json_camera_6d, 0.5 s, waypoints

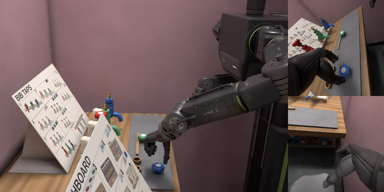R 216 128 1451, 6 97 -22, -89 16 43, 81, tips 13 -10 103, 18 89 104, 3 90 105, -11 90 102, -24 88 86. L 45 194 969, -2 94 33, 65 27 -72, 52, tips 12 -7 105, 20 -72 105, 5 -71 105, -8 -34 55, -18 -33 50. Camera 570, 3 -94 -33
{"right": {"position": [0.216, 0.128, 1.451], "rotation": [-0.455, -0.173, -0.874, -0.888, 0.155, 0.432], "gripper": 0.081, "thumb": [0.013, -0.010, 0.103], "index": [0.018, 0.089, 0.104], "middle": [0.003, 0.090, 0.105], "ring": [-0.011, 0.090, 0.102], "little": [-0.024, 0.088, 0.086]}, "left": {"position": [0.045, 0.194, 0.969], "rotation": [0.763, -0.196, 0.616, 0.646, 0.267, -0.715], "gripper": 0.052, "thumb": [0.012, -0.007, 0.105], "index": [0.020, -0.072, 0.105], "middle": [0.005, -0.071, 0.105], "ring": [-0.008, -0.034, 0.055], "little": [-0.018, -0.033, 0.050]}}

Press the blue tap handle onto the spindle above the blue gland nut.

{"right": {"position": [0.216, 0.128, 1.452], "rotation": [-0.454, -0.173, -0.874, -0.889, 0.155, 0.431], "gripper": 0.081, "thumb": [0.013, -0.010, 0.103], "index": [0.018, 0.089, 0.104], "middle": [0.003, 0.090, 0.105], "ring": [-0.011, 0.090, 0.102], "little": [-0.024, 0.088, 0.086]}, "left": {"position": [0.047, 0.214, 0.976], "rotation": [0.764, -0.197, 0.615, 0.645, 0.266, -0.716], "gripper": 0.052, "thumb": [0.012, -0.007, 0.105], "index": [0.020, -0.071, 0.105], "middle": [0.005, -0.071, 0.105], "ring": [-0.008, -0.034, 0.056], "little": [-0.017, -0.033, 0.049]}}
